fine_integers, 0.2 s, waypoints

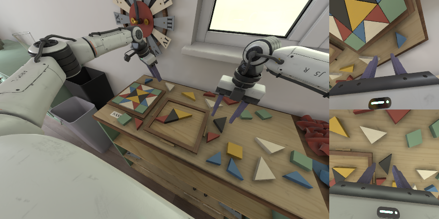R 525 -47 65, 0 0 -100, -9 -100 0, 63. L 674 358 69, 35 -20 -92, 49 87 0, 48. Base. Head 27 46. Camera 141 37 424, 62 31 -72, 45 -89 0
52483,-4698,6499,-31358,1387,53,6262,67368,35847,6860,7005,26472,-1478,4812,0,0,0,4694,8078

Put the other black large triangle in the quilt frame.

52498,-4709,6491,-31398,1388,-67,6262,67840,40772,6754,5583,26645,-1190,4813,0,-1,-6,4871,7970
